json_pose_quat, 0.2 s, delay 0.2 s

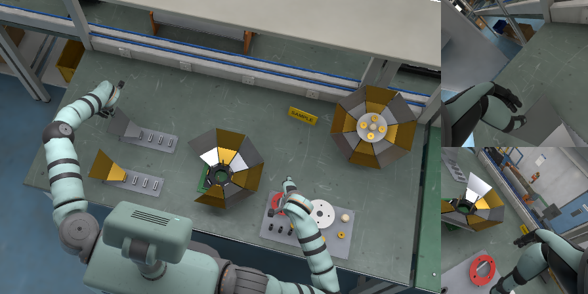R 393 -294 202, 0 0 -100, 97 25 0, 81, tips 13 -10 103, 17 85 106, 3 88 105. L 557 425 140, 0 -29 -96, 0 -96 29, 15, tips 13 -26 104, 20 -53 105, 5 -53 105. Base. Camera -142 -235 1718, 39 12 -91, 27 -96 -1
{"right": {"position": [0.393, -0.294, 0.202], "rotation": [0.001, 0.611, 0.791, 0.000], "gripper": 0.081, "thumb": [0.013, -0.010, 0.103], "index": [0.017, 0.085, 0.106], "middle": [0.003, 0.088, 0.105]}, "left": {"position": [0.557, 0.425, 0.140], "rotation": [0.144, 0.990, 0.002, 0.000], "gripper": 0.015, "thumb": [0.013, -0.026, 0.104], "index": [0.020, -0.053, 0.105], "middle": [0.005, -0.053, 0.105]}, "base": [0.000, 0.000, 0.000]}

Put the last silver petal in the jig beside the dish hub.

{"right": {"thumb": [0.012, -0.010, 0.103], "index": [0.017, 0.088, 0.105]}, "left": {"position": [0.557, 0.414, 0.108], "rotation": [0.143, 0.990, 0.001, 0.004]}}
